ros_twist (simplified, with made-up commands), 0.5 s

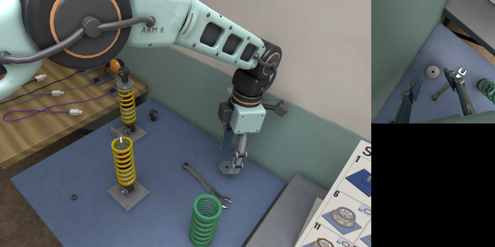R 671 -188 60, -1 0 -100, -70 -71 1, 66. Base. Camera 214 -333 569, 63 40 -66, 58 -81 6

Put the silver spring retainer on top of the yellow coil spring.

twist: {linear: {x: 0.000, y: 0.000, z: -0.043}, angular: {x: 0.00, y: 0.00, z: 0.00}}
gripper: {position: 0.066}
cmd_vel: {linear: {x: 0.000, y: 0.000}, angular: {z: 0.000}}
